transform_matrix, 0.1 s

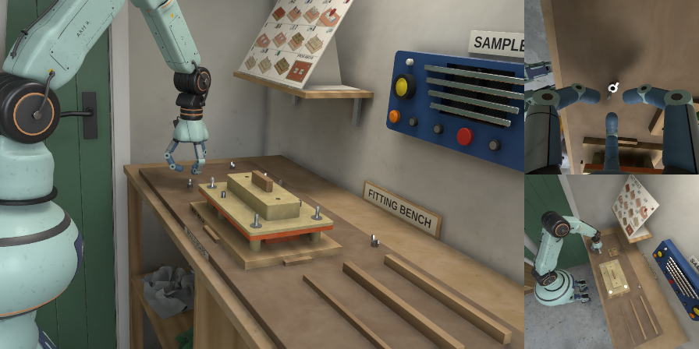R 397 229 64, -1 0 -100, 93 -37 -1, 34, tips 0 -25 132, 21 13 132, -21 13 132. Base. Camera -24 -1071 475, 43 86 -29, 90 -43 6
matrix: 0.373 0.928 -0.008 0.397 0.928 -0.373 0.000 0.229 -0.003 -0.008 -1.000 0.064; gripper: 0.034; thumb: 0.000 -0.025 0.132; index: 0.021 0.013 0.132; middle: -0.021 0.013 0.132
base: 0.000 0.000 0.000

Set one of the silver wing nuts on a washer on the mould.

matrix: 0.341 0.940 -0.008 0.399 0.940 -0.341 -0.001 0.229 -0.003 -0.008 -1.000 0.048
